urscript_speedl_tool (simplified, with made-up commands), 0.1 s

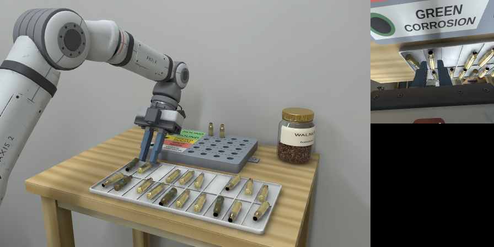R -91 323 783, -26 82 -51, 89 0 -45, 19. Camera 355, 0 29 96, 100 0 0

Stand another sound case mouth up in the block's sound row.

speedl(in_tool([0.009, 0.006, 0.014, 0.00, 0.00, 0.00]), a=5)
rq_move(210)
